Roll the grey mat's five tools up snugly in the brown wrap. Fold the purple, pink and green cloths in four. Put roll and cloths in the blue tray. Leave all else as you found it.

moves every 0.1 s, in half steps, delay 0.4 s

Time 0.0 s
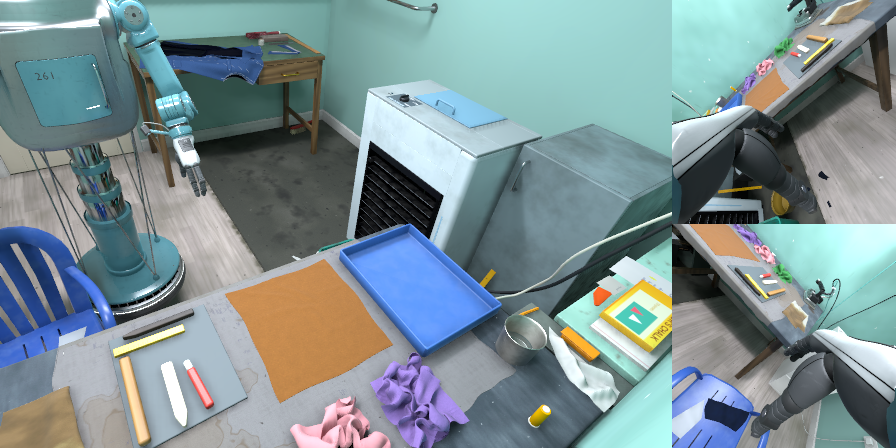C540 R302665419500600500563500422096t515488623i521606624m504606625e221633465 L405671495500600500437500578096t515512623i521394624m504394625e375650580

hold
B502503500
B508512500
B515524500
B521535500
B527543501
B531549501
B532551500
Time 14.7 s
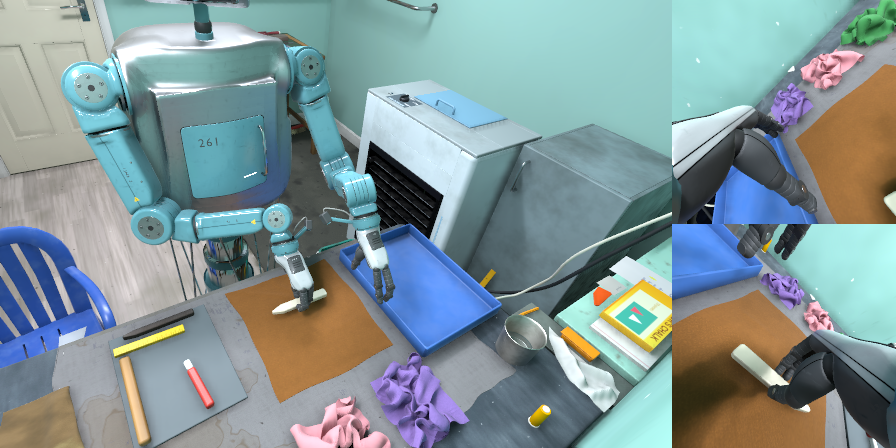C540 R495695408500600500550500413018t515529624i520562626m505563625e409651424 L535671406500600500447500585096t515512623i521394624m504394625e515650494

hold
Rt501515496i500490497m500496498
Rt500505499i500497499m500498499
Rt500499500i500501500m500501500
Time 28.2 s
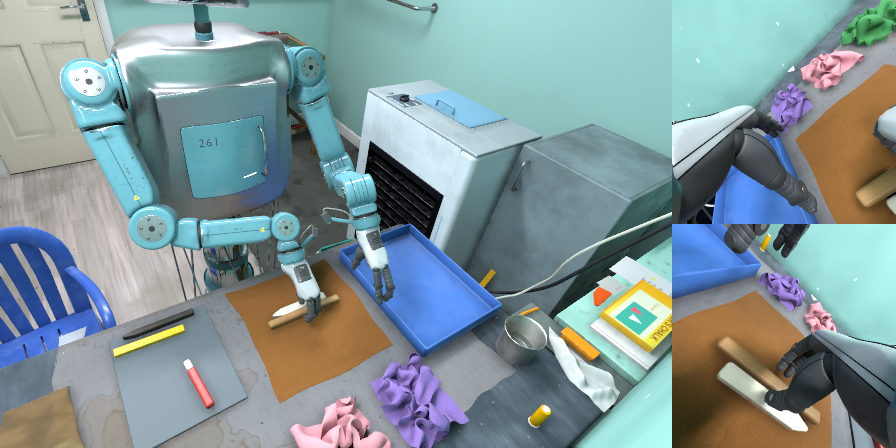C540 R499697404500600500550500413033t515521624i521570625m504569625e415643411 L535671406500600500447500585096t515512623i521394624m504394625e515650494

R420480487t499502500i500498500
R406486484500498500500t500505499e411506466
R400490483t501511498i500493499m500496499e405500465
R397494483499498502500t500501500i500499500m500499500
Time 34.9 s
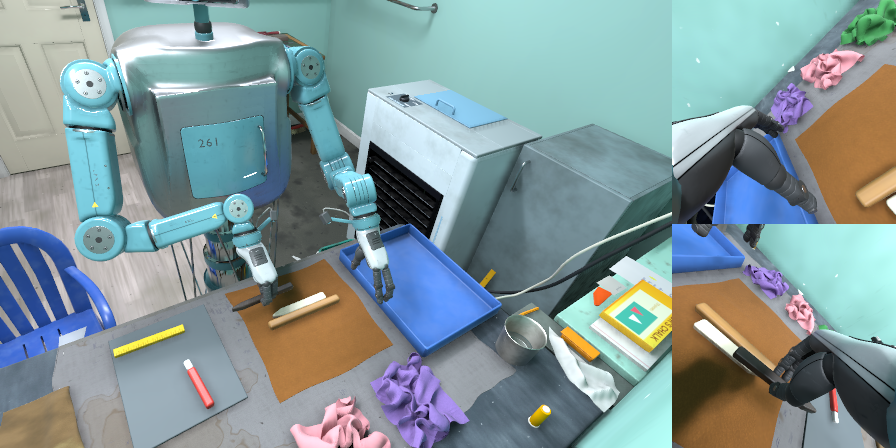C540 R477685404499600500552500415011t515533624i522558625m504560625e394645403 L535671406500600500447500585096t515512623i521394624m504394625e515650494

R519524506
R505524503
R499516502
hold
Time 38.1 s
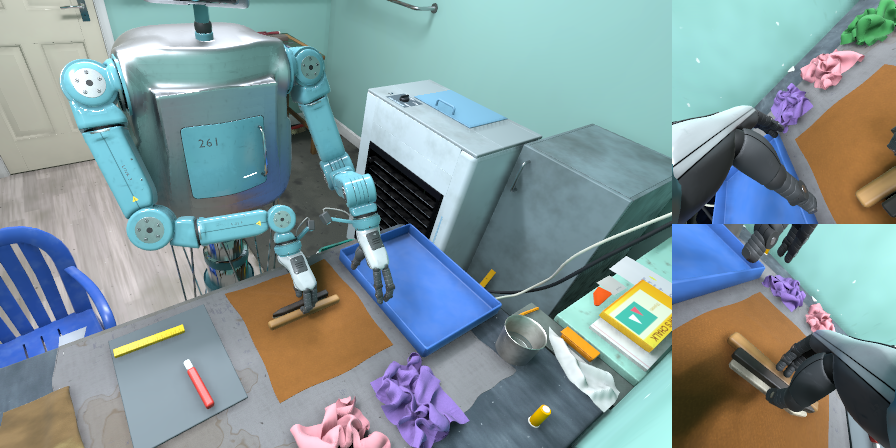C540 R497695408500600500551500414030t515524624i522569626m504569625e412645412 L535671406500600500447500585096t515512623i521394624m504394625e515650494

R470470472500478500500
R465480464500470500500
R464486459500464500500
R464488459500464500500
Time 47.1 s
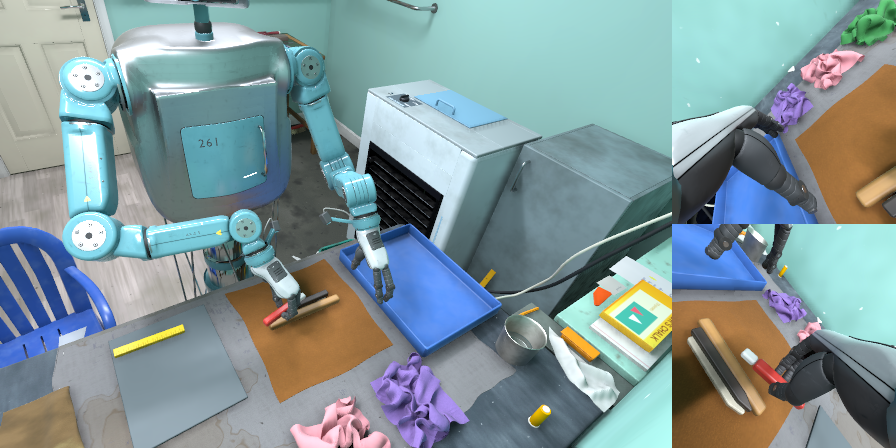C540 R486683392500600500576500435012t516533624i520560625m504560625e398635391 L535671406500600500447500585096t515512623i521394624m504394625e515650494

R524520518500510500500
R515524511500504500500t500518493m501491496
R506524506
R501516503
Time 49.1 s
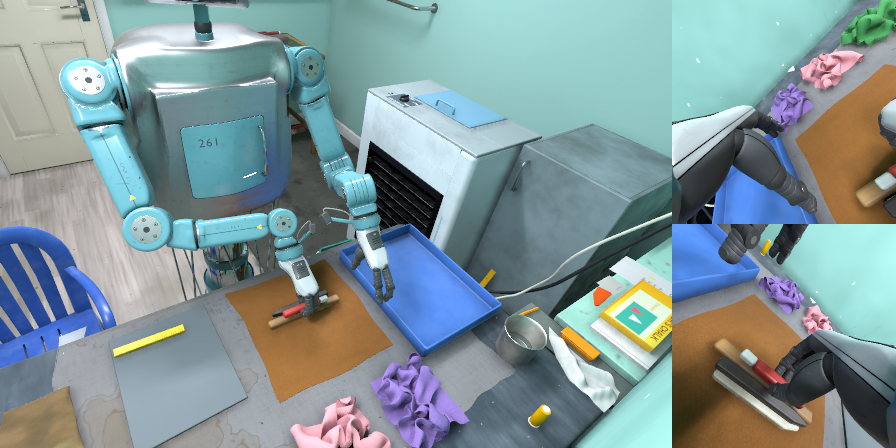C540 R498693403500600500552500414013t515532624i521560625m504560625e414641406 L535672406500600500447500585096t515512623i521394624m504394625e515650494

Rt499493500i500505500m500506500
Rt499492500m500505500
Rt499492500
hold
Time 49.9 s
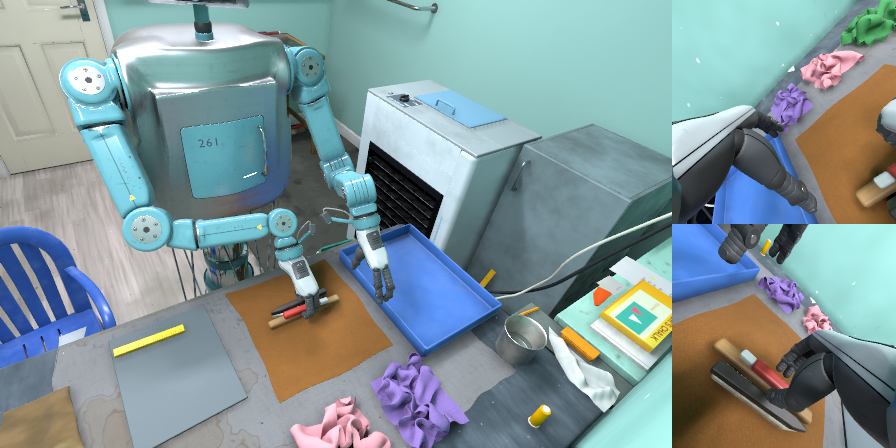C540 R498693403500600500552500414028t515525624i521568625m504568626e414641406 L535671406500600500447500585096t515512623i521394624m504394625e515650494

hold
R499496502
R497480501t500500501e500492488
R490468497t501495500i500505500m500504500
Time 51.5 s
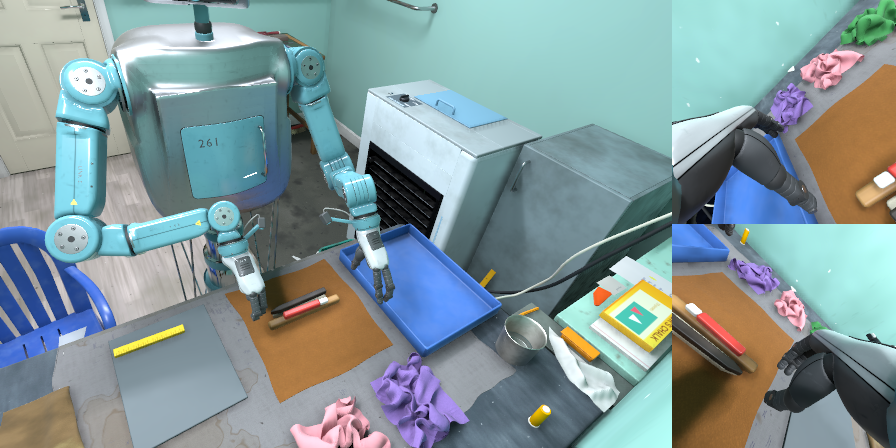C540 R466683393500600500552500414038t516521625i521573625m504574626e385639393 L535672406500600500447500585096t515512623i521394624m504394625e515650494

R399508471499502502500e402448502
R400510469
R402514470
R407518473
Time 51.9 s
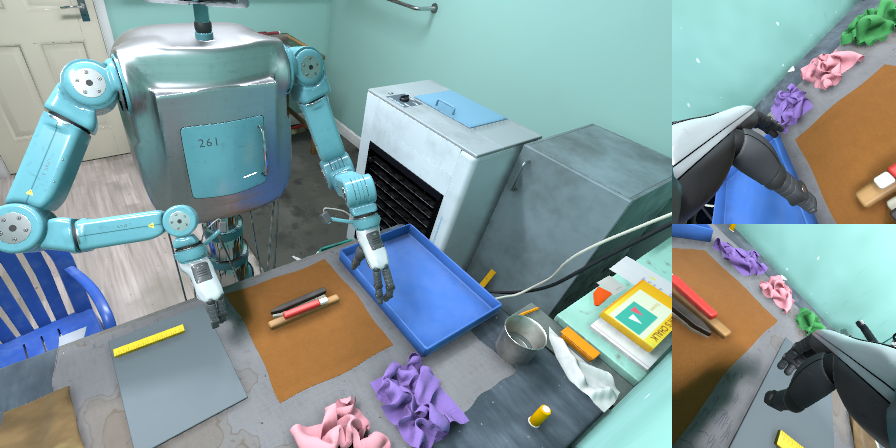C540 R445683386500600500552500414038t516521625i521573625m504574626e363632390 L535672406500600500447500585096t515512623i521394624m504394625e515650494

R419522477
R437526481500502500500
R463528488
R485528494
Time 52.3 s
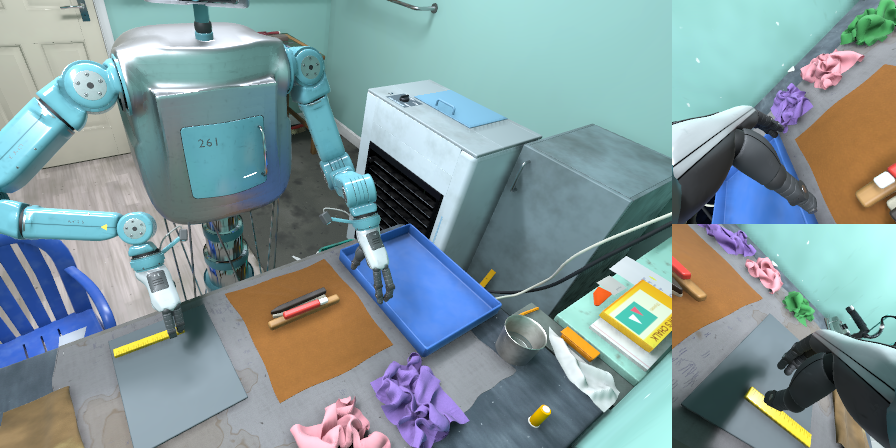C540 R424686380500600500551500414038t516521625i521573625m504574626e343620392 L535672406500600500447500585096t515512623i521394624m504394625e515650494

R495530497
R498530499
R499528502
R499524502
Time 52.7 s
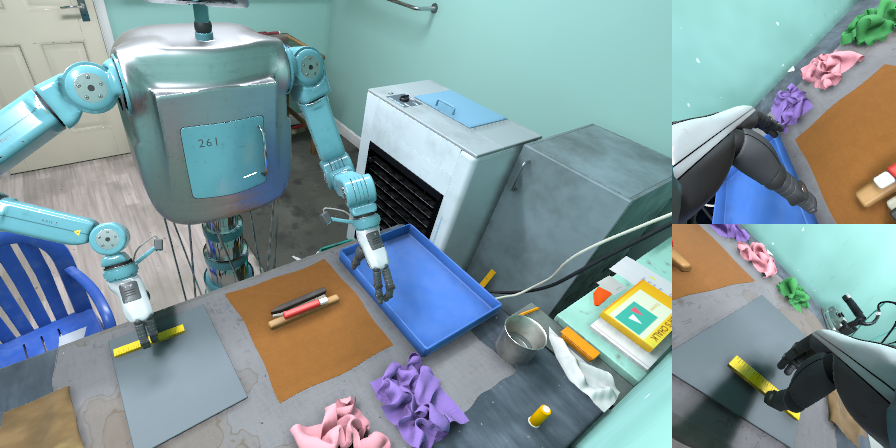C540 R412691377500600500550500414038t516521625i521573625m504574626e333612395 L535671406500600500447500585096t515512623i521394624m504394625e515650494

R500514500
hold
hold
Rt499502500i500499500m500498500
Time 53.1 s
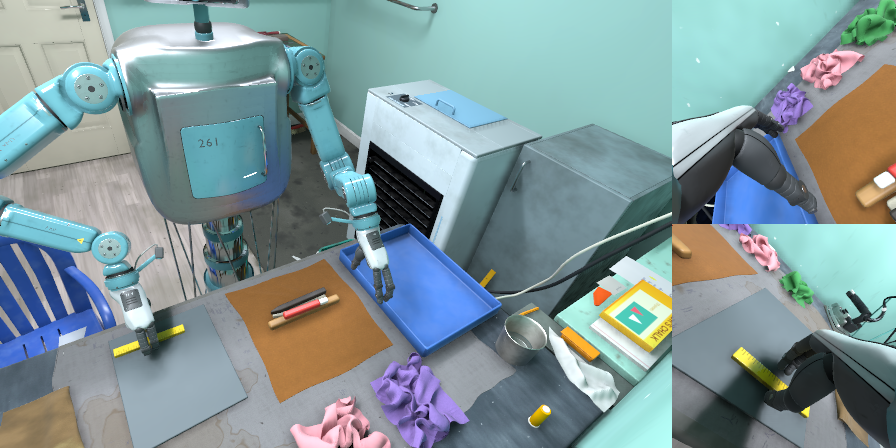C540 R412697377500600500550500414038t516521625i521573625m504574626e334615396 L535671406500600500447500585096t515512623i521394624m504394625e515650494

Rt500506500i500495500m500494500
hold
Rt500506500i500495500m500494500
Rt500506500i500495500m500494500
Rt500506500i500495500m500494500
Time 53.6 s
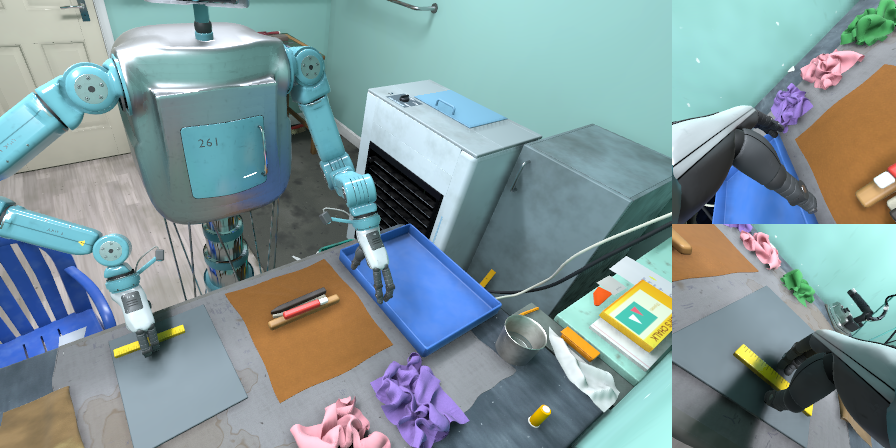C540 R412698377500600500550500414037t515521625i521573625m504573626e335616396 L535671406500600500447500585096t515512623i521394624m504394625e515650494

Rt500506499i500495500m500494499
Rt500506499i500495500m500494499
Rt500501500i500495500m500499500
Rt500505498i500497499m500498499
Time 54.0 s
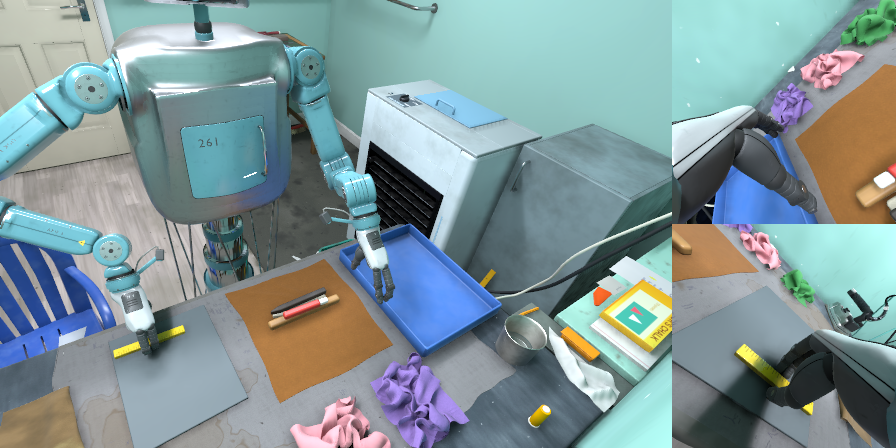C540 R412698377500600500550500414024t515527625i521567625m504565626e335616396 L535671406500600500447500585096t515512623i521394624m504394625e515650494

Rt501513496i500494497m500496498
Rt502521493i500490496m500494497
Rt501521493i500488496m500493497
hold
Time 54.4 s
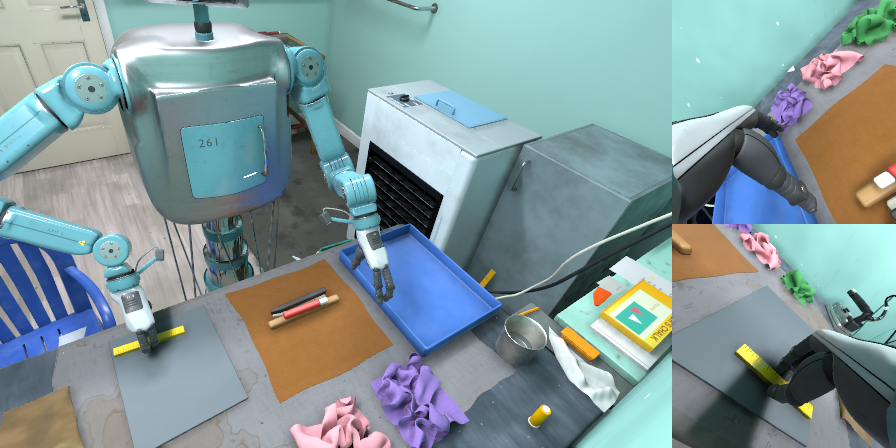C540 R412698377500600500550500414017t515530625i521562626m504561626e335616396 L535671406500600500447500585096t515512623i521394624m504394625e515650494

Rt501519494
hold
hold
R502482501
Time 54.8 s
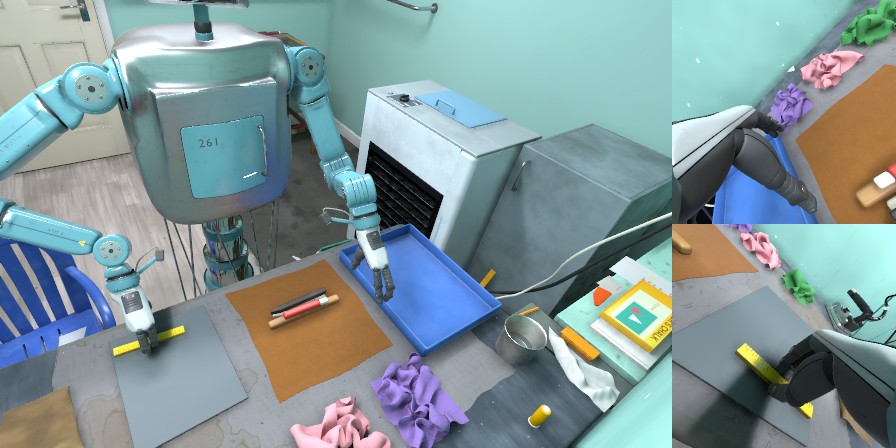C540 R412698377500600500550500414015t516532624i521561625m504561625e335616396 L535671406500600500447500585096t515512623i521394624m504394625e515650494

R502466501
R508460502
R518462508
R543464517497498498500e523514488
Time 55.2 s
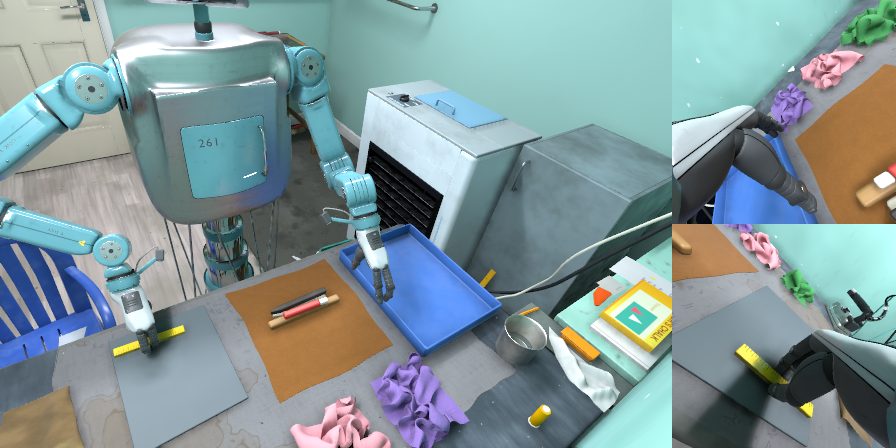C540 R412698377500600500550500414015t516532624i522561625m504561625e335616396 L535672406500600500447500585096t515512623i521394624m504394625e515650494

R569468525495498497500e542538487
R585476532493498496500e560560490
R594482537491500495500e574570496
R596486538491498495500
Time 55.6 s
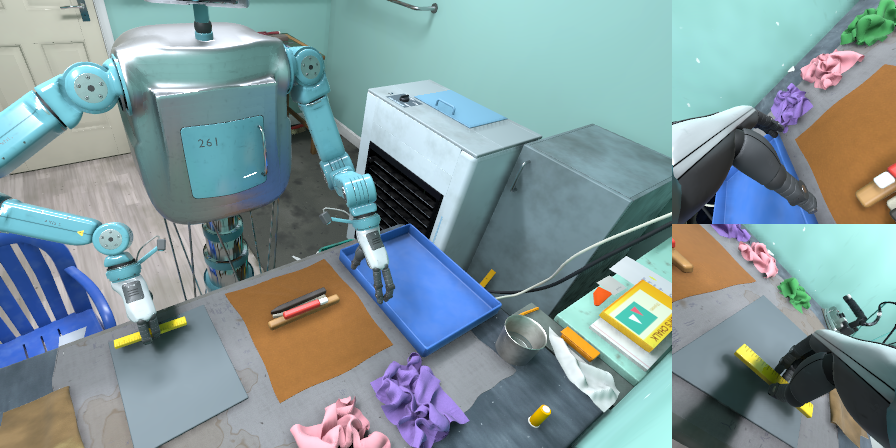C540 R415690378500600499550500414014t516532624i522561625m504561625e334614395 L535671406500600500447500585096t515512623i521394624m504394625e515650494

R597490536491498495500
R597494536492498493500
R597496539492498493500e596554513
R597496541491498495500e599546516
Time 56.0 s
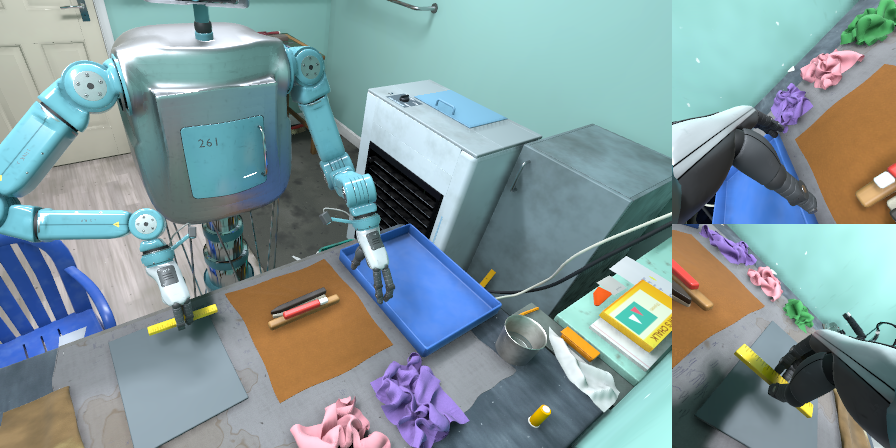C540 R433685385503600494551493414014t516532624i522561625m504561625e346625393 L535671406500600500447500585096t515512623i521394624m504394625e515650494

R597498541493498496500e599538524
R595500540494500494500e596530529
R594504541492498493500e595524531
R595504540491498495500e593520534
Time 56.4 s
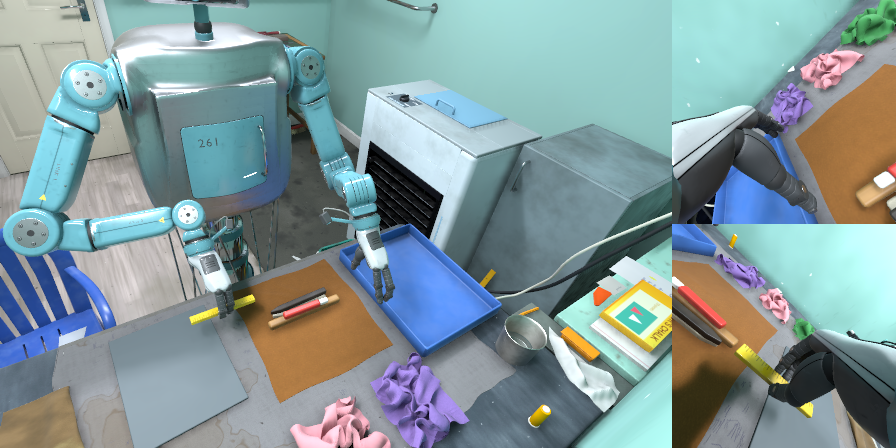C540 R454684392507599488552486416014t516532624i522561625m504561625e365638395 L535672406500600500447500585096t515512623i521394624m504394625e515650494

R595504540493498496500e591512538
R588506540494498494500e583506540
R576508536494498494500e571502538
R554512526e551500528
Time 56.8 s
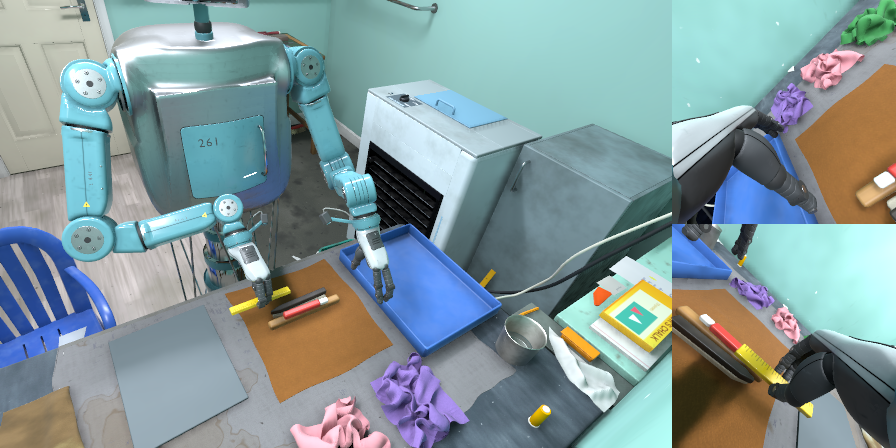C540 R474684401511598483552480417014t516532624i522561625m504561625e386645401 L535672406500600500447500585096t515512623i521394624m504394625e515650494

R532516516
R516522509
R506524506
R502516501
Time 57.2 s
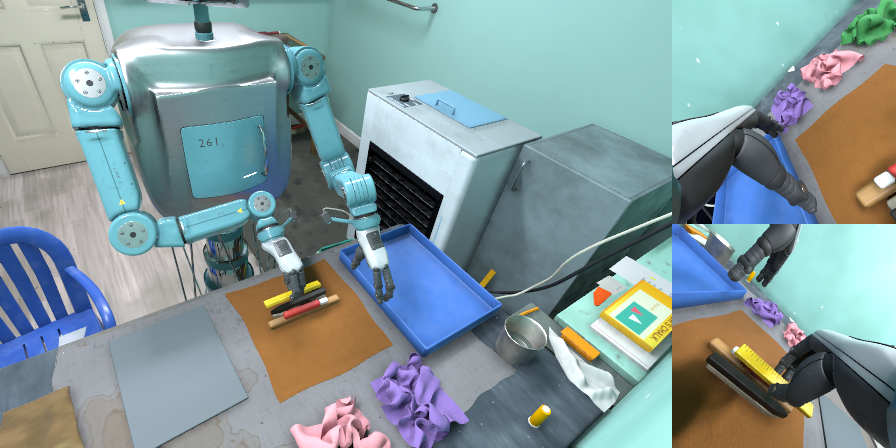C540 R492686408513597478552474419014t516532624i522561625m504561625e403646409 L535671406500600500447500585096t515512623i521394624m504394625e515650494

hold
hold
hold
R497504501
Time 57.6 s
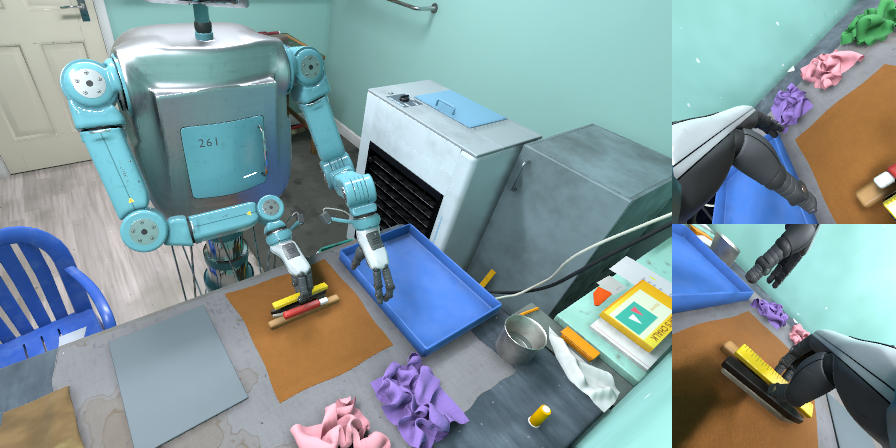C540 R495690410514597478552474419014t516532624i522561625m504561625e408647412 L535671406500600500447500585096t515512623i521394624m504394625e515650494

R497510501
R498512503
R498510503
R499506502
hold
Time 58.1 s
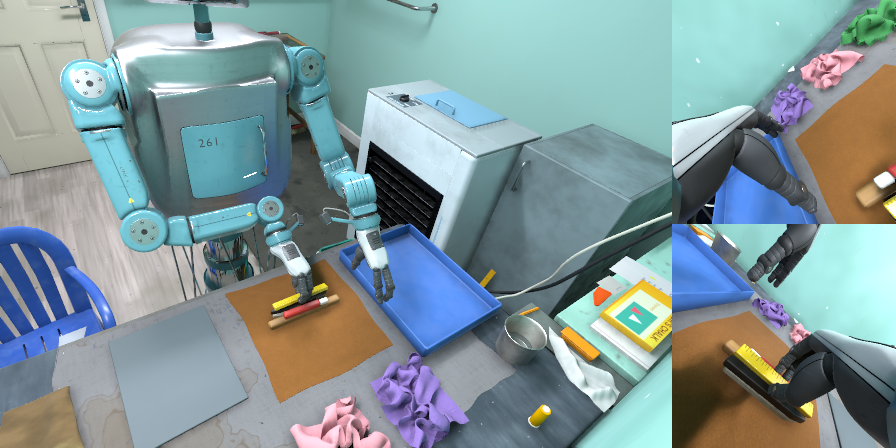C540 R495691410514597478552474419014t516532624i522561625m504561625e407647412 L535672406500600500447500585096t515512623i521394624m504394625e515650494

hold
hold
Rt501510497i499494498m500496498
Rt501500500i500499500m500499500
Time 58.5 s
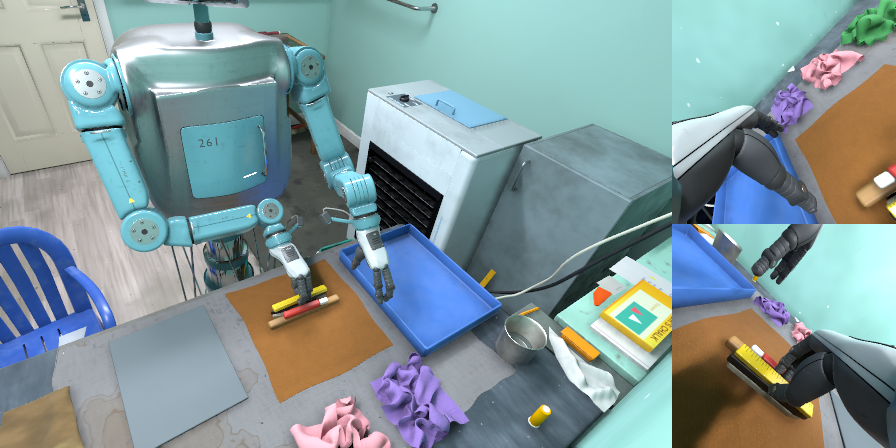C540 R495693410514597478552474419014t516532624i522561625m504561625e407647413 L535671406500600500447500585096t515512623i521394624m504394625e515650494

Rt500499500i500501500m500501500
Rt500499500i500502500m500502500
Rt500499500i500502500m500503500
Rt500498500i500503500m500503500
Rt500497500i500503500m500504500
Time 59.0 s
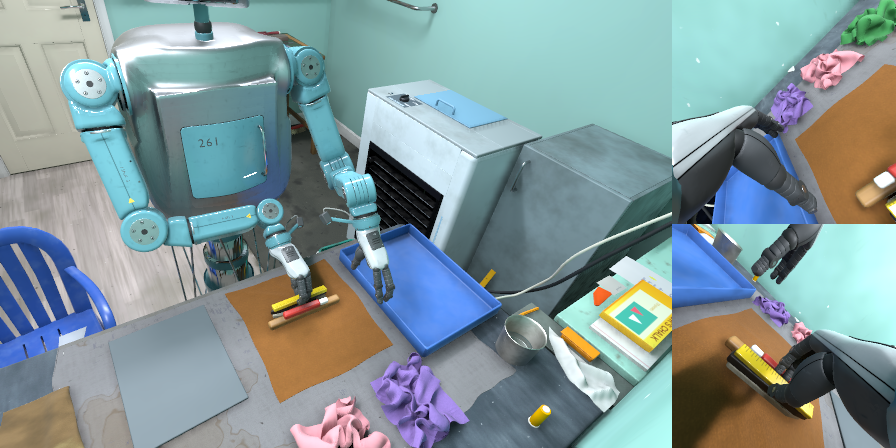C540 R495693410514597478552474419017t516530625i521562625m504562626e407647413 L535671406500600500447500585096t515512623i521394624m504394625e515650494

hold
hold
Rt499500500i500501500
hold
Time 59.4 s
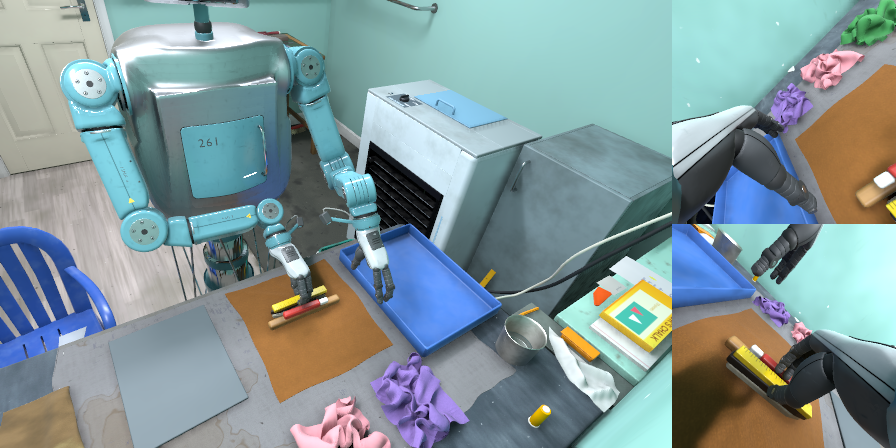C540 R495693410514597478552474419021t516529625i521564625m504564626e407647413 L535671406500600500447500585096t515512623i521394624m504394625e515650494

hold
R499482502 L493504512t500495501i500505501m500506500
R496466503 L486508524t500489501i500511501m500511500
R492466502 L478510536t500489501i500512501m500512500
R486476504 L476512539t500487500i500512500m500512500
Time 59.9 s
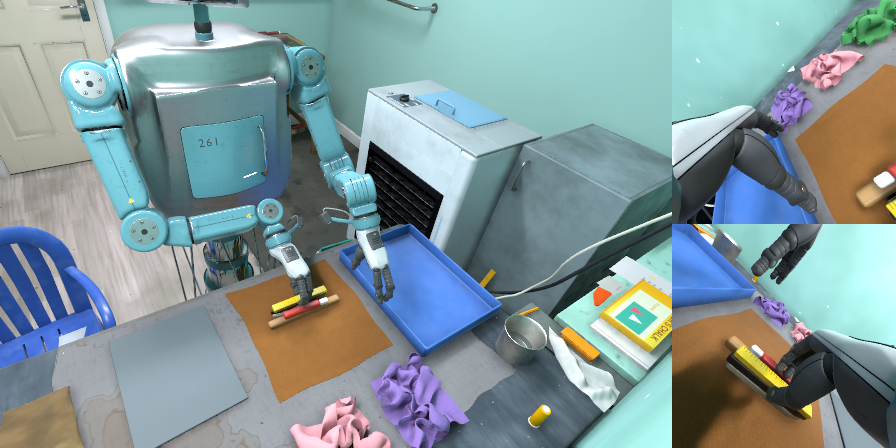C540 R495693410514597478552474419026t515526625i521567625m504567625e407647413 L535671406500600500447500585096t515512623i521394624m504394625e515650494

R473484503503502502500e485500487 L473514544t500488500i500511500m500512500
R461490501505502503500 L472514546t500488500i500511500m500512500
R450494499506500506500 L470514545t500488500i500511500m500512500
R445498499508500507500 L471514543t500489500i500511500m500512500
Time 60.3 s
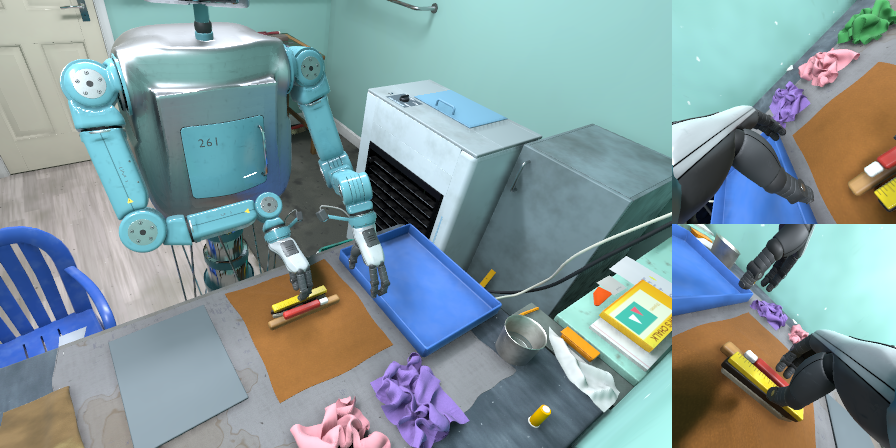C540 R494687411514597478552474419026t515527625i521567625m504567625e407647412 L533673411500600500447500585083t515502624i521405626m504404625e514652499

R444498498509500505500 L473514540t500490500i500512500m500512500
R444498498509502505500 L474514538498500499500t500491500i500511500m500511500
R443498500508502507500 L474516538t500492500i500506500m500505500
R444498501508500507500e456496484 L473518540t500497500i500503500m500503500
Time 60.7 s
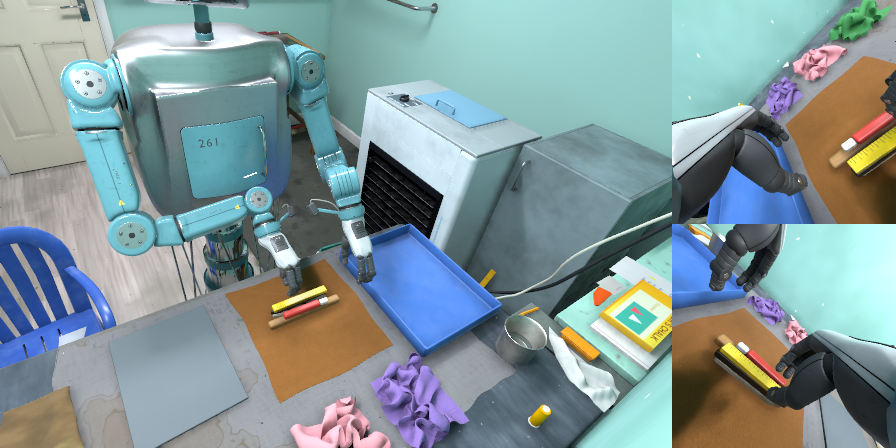C540 R486685411512598481552478418026t515527625i521567625m504567625e401648409 L527676420500600500447500585054t515488625i521419626m504419625e510654509

R449500501507500504500e460494485 L474520538i500502500
R457500503505500503500 L474520534t500495499i500505499m500503499
R465504505504500505500 L479518529498500499500t500498500i500501500m500501500
R472508505 L483518527i500499500
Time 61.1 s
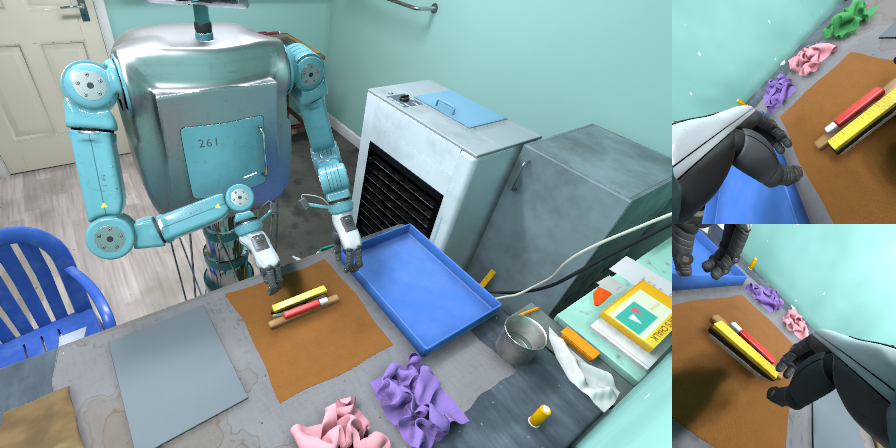C540 R474684411508599487553485416026t515527625i521567625m504567625e391648407 L521679428501600499447501585029t515476625i521432626m504432625e506654519

R476512505503500502500 L484520525
R478516506503500502500 L483522522498500499500
R476518505 L484522521
R478520506502500501500 L484524521
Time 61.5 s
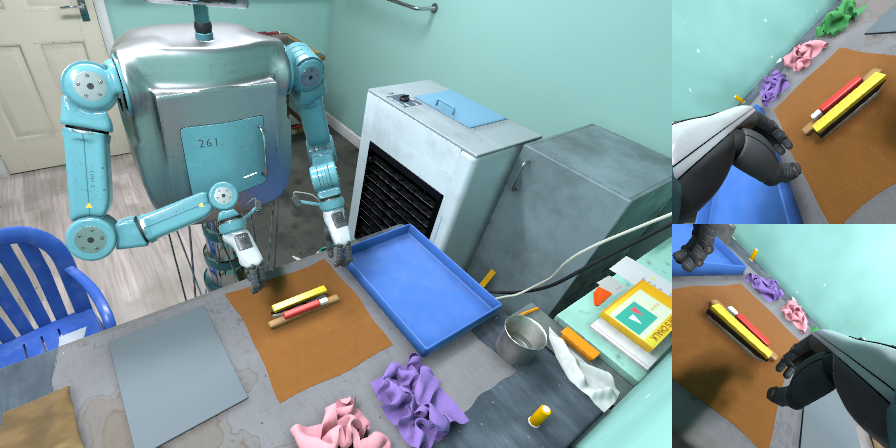C540 R465685412505600492553490416026t515527625i521567625m504567625e383647405 L516683436501600498447502585022t515472624i521436625m504434625e502653528

R481522505503500502500 L484524521498500499500
R481524505 L485524519
R483524506 L485526519498500499500
R485522506502500501500 L486524517
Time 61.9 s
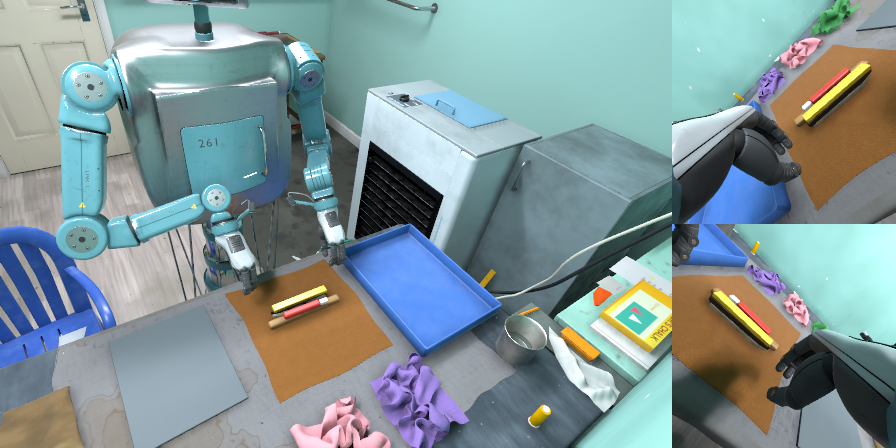C540 R460688413504600493553492416026t515527625i521567625m504567625e378648405 L512687441502600497447503585024t515473625i521434626m504434625e498651535

R491514504 L491516511
hold
L500500500
R500500500
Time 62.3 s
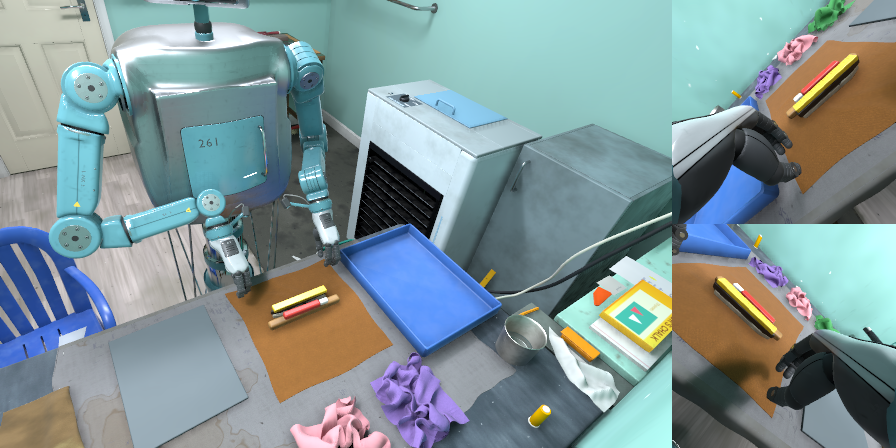C540 R455693415503600495553494416026t515527625i521567625m504567625e374648407 L509692445502600496447505585024t515473625i521434626m504434625e495649541

R500502500 L500500500
R501506498 L501506498
R501512498 L501512498
R502516497502500501500 L501516498
R502516497e505498496 L501516498502500501500
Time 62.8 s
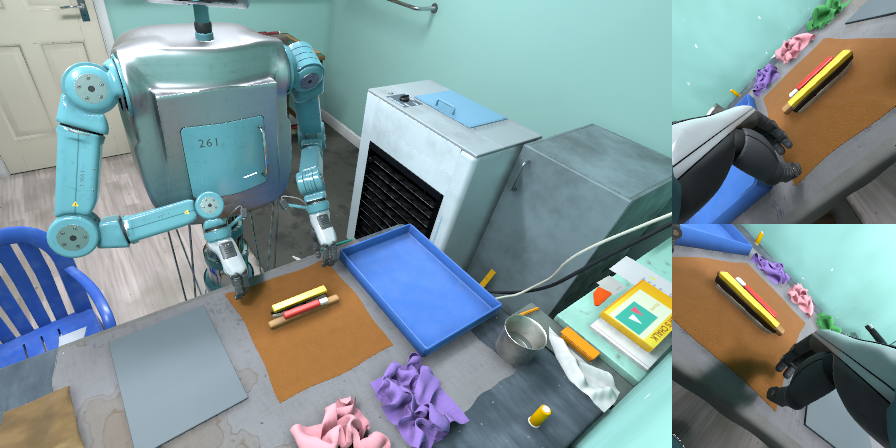C540 R454694415503600496553495416026t515527625i521567625m504567625e373648407 L508694446502600496447505585024t515473625i521434626m504434625e493649542

R502516497502500501500 L501516498
R501514498 L501514498
R501508498 L500510500
hold
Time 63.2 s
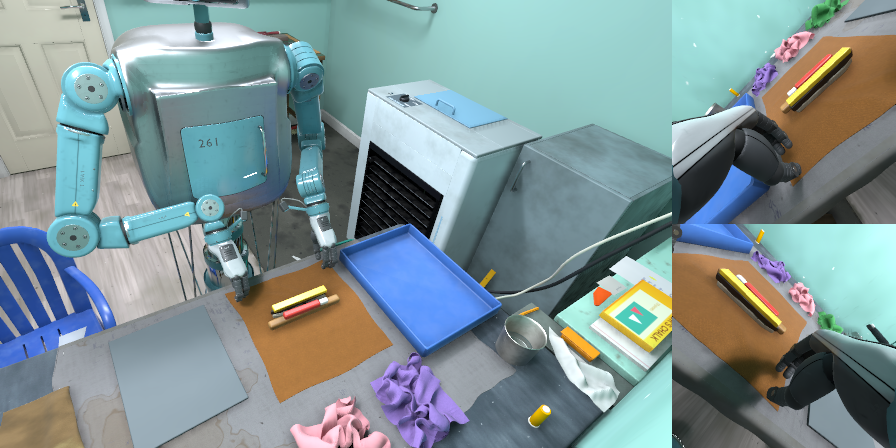C540 R454697415502600496553495416026t515527625i521567625m504567625e373648407 L508697446502600496447505585024t515473625i521434626m504434625e493649542

hold
R500500500
hold
R500504500 L502502501
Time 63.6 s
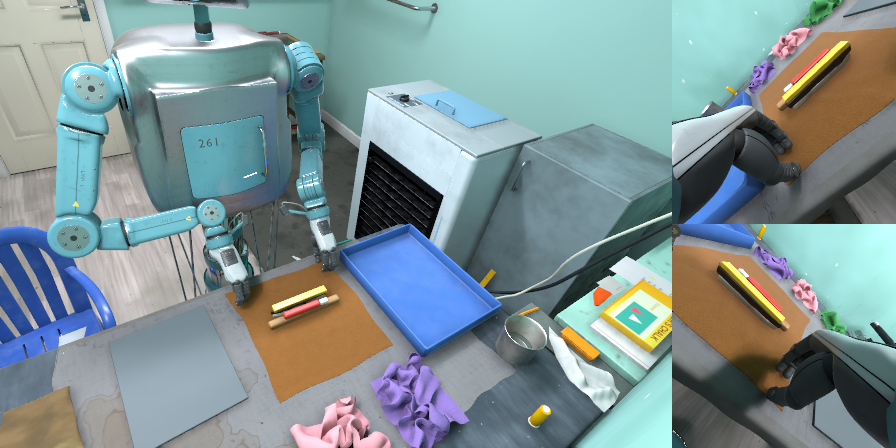C540 R455699414502600497553496415026t515527625i521567625m504567625e373648407 L508699446502600496447504585024t515473625i521434626m504434625e493649541

R500506500 L502506501
R500506500
Rt501500500 L500504500
hold
hold
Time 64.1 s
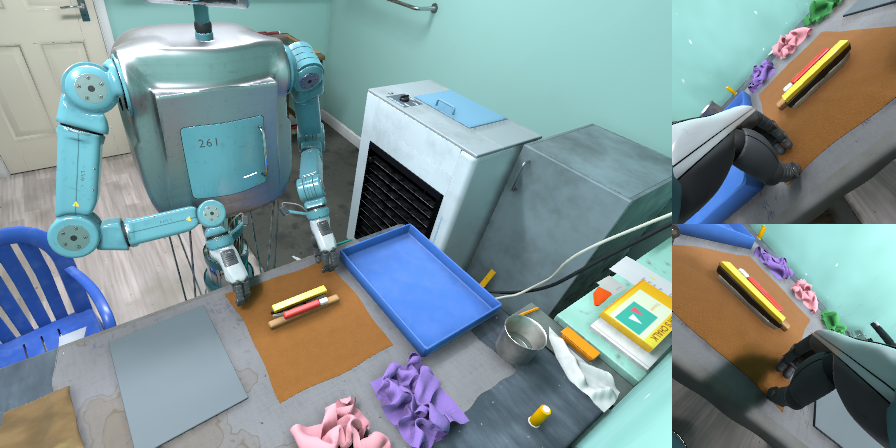C540 R455700414502600497553496415026t514526625i521567625m504567625e373648407 L508700446502600496447504585024t515473625i521434626m504434625e493649542

Rt501503500i500498500m500499500 L501504498t500497500i500502500m500501500
R501506498t501509498i500495499m500497499 Lt500491498i500506499m500503499
R502506497t501502500i500498500m500498500 L502504497t501481495i500512497m500506498
R501504494t502510498i499494499m500497499 L503504495t502479493i499513495m500507497
R502504492t503519495i499489497m500494498 Lt503477491i499514494m500509497
Rt503522493i499487496m500493498 L502500497t502481491i499513494m500508497
R502502497t503523490i500486494m501491497
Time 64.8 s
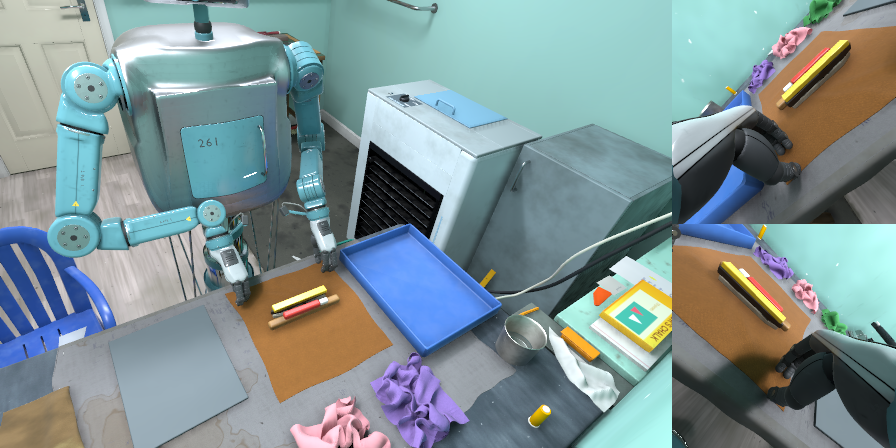C540 R455700414502600497553497416023t514528624i521565625m504566625e373648407 L508700446502600497447504585021t515472624i521436625m504435625e493649541

R501502498t502518492i500488495m501492498 L502500497t503481491i500515494m500504499
R501500498i499488495m500494498 L502500497t503481491i500516494m500504499
R502500497i498486495m500496499 L502500497t503480491i499517494m500504499
Rt503515493i499484494m500495499 Lt502479490i498517493m500504499
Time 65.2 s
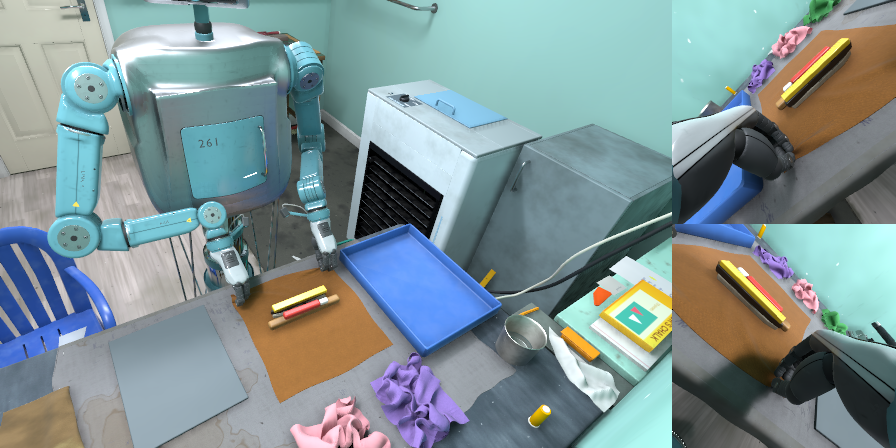C540 R455700413502600497553496415000t517544620i520555623m504560623e374648407 L509700445502600497447504585000t516457621i520443623m504444622e493650541

R502500497t503516492i500483493m500495498 L501500498i499518492m501504499
Rt503517492m500494498 L501500498t503477489i500519492m501505499
Rt503517491i497484492
Rt503517491m500494498 Li493515494m500506498
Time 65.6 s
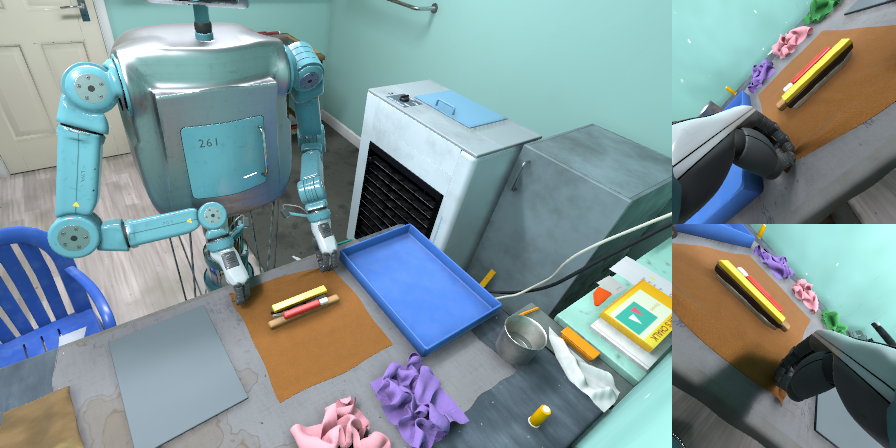C540 R456700413502600497553496415000t515549619i520556624m504554622e374648407 L509700444502600497447504585000t516457621i521443624m504447622e494650540

Ri497483493 Lt502479490i492512495
Ri498483492 Li494515493
Rt504518491 Lt505479489i498518491m501507497
Ri497483492m501494498 Lt505478489m501508497
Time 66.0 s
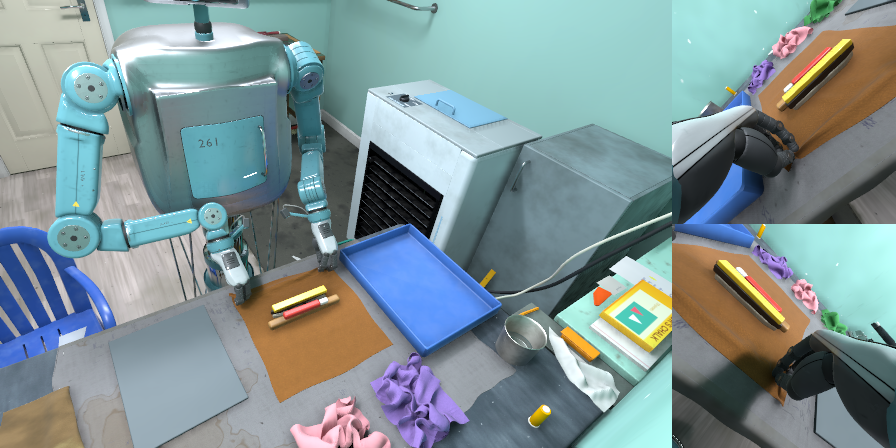C540 R456700412502600497553496415000t515549620i523554624m504552623e374648406 L509700444502600496447504585000t517454621i528449623m505447623e494650540

hold
Rt503519490
Rt503514493i495490496m501495498 Lm500509496
Ri496493497 Li496518491
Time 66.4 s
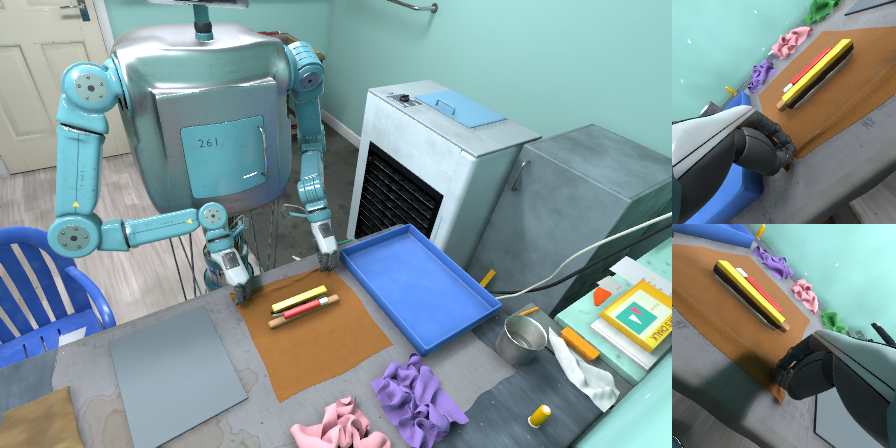C540 R456700412502600497553496415000t515549620i523553624m504552623e374648406 L509700444502600496447504585000t514453621i524447624m504447624e494650540

R502496501t502505497i496497498m500498499 Lm501509496
R503492499498500499500t500487504i497508501m500509501 Lt505478488i497519491
R501490498t499470507i499519503m500514502 Li499520491
R501490498497500498500t500467507i499521503m500519502
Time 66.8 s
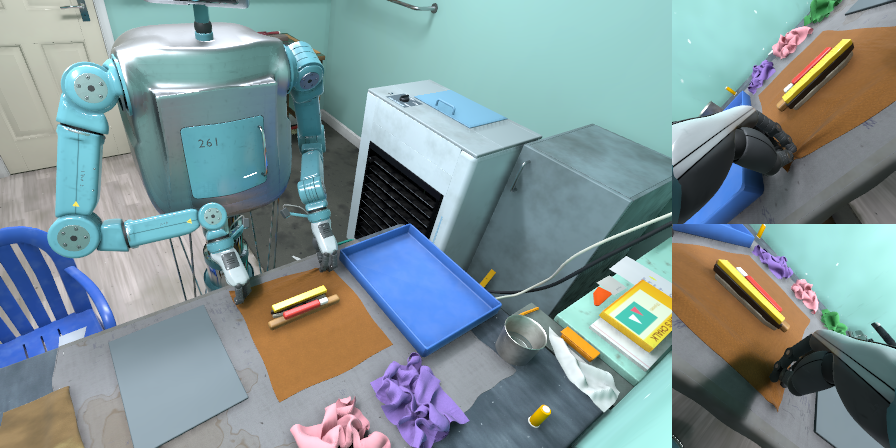C540 R456700412502600497553496415000t516557617i524544621m504550623e374648406 L509700444502600497447504585000t514453621i524447624m504447624e494650540

R501492498t500466508i500522505m500517504
R501494498497500498500t499466508i501521506m500516504 Lt504477488
R501496498497500498500i500513503 Lm500509495
R502500501t500493501m500502500
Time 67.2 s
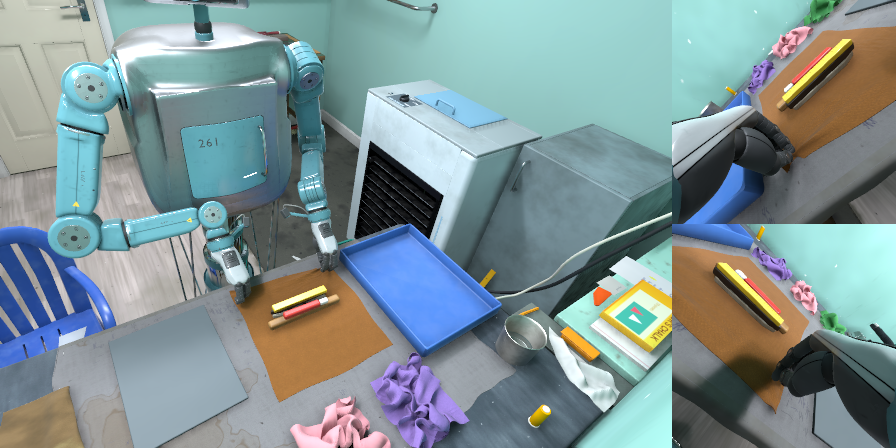C540 R456699412502600496553495416000t515557616i522549621m504553622e374648406 L509700444502600496447504585000t514453621i522446625m504447624e494650540

R502502501498500499500
R502504501t501500501
R502506501t501501501i499499499
R502510501
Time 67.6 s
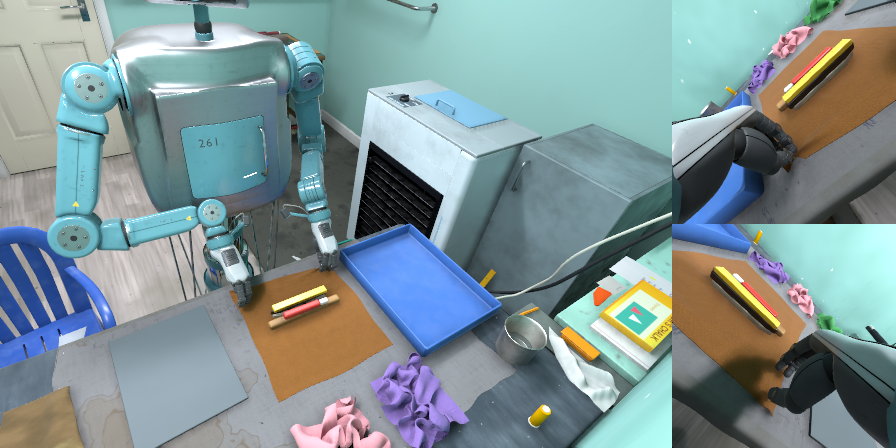C540 R456698412504600493553493416031t514525623i522570626m504570626e374648406 L509700444502600497447504585000t515453622i524448625m504447624e494650540

R500510500
R500510500
R500508500t501500500
hold
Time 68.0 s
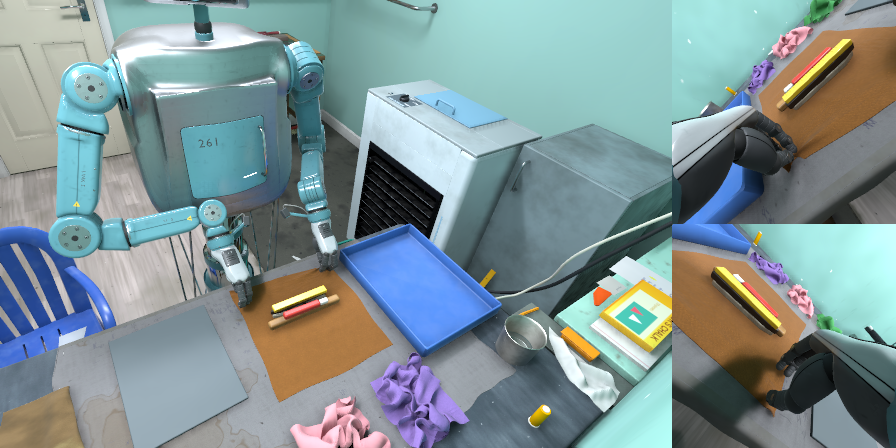C540 R457698412504600493553492416033t514523624i522570626m504570625e374648407 L509700444502600496447504585000t515453622i524448625m503447624e494650540

R499508497
hold
Ri500499500m500499500
Rt502501500
R499508497t502509499i500494499m500497499
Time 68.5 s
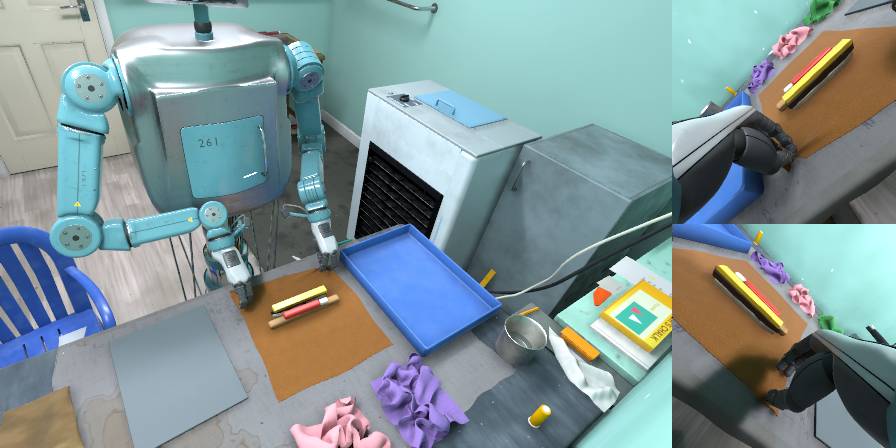C540 R457699412504600493553492416031t514524624i521570625m504570625e374648407 L509700444502600496447504585000t515453622i524448625m503447624e494650540

Rt501502500i500499500m500498500
Rt502508499i500496499m500497499
Rt501499500i500502500m500500501
Rt502505500i500498500m500499500
R500508496t501499501i500502501m500500501
